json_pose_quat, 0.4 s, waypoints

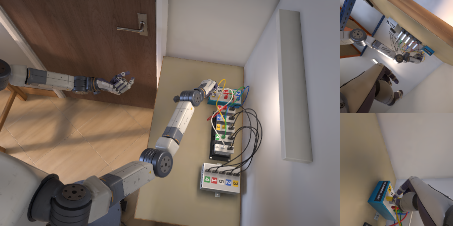R 752 -504 881, 20 -63 -75, 98 17 11, 0, tips 13 45 123, 16 54 125, 7 45 63, -10 43 56, -22 41 51. L 632 -122 1007, 80 -54 24, 55 83 4, 10, tips 15 -29 124, 15 -64 125, 6 -44 74, -10 -40 66, -21 -40 59. Base. Camera 100 -453 2000, 39 10 -91, 33 -94 4
{"right": {"position": [0.752, -0.504, 0.881], "rotation": [0.301, 0.617, 0.703, -0.185], "gripper": 0.000, "thumb": [0.013, 0.045, 0.123], "index": [0.016, 0.054, 0.125], "middle": [0.007, 0.045, 0.063], "ring": [-0.010, 0.043, 0.056], "little": [-0.022, 0.041, 0.051]}, "left": {"position": [0.632, -0.122, 1.007], "rotation": [0.756, 0.192, 0.587, -0.216], "gripper": 0.010, "thumb": [0.015, -0.029, 0.124], "index": [0.015, -0.064, 0.125], "middle": [0.006, -0.044, 0.074], "ring": [-0.010, -0.040, 0.066], "little": [-0.021, -0.040, 0.059]}, "base": [0.000, 0.000, 0.000]}

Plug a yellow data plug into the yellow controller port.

{"right": {"position": [0.752, -0.505, 0.883], "thumb": [0.017, 0.059, 0.118], "index": [0.019, 0.037, 0.118], "middle": [0.007, 0.045, 0.064], "ring": [-0.011, 0.043, 0.057], "little": [-0.022, 0.042, 0.052]}, "left": {"position": [0.634, -0.123, 1.006], "rotation": [0.755, 0.193, 0.588, -0.215], "thumb": [0.015, -0.030, 0.124], "middle": [0.006, -0.043, 0.073], "little": [-0.021, -0.040, 0.058]}}
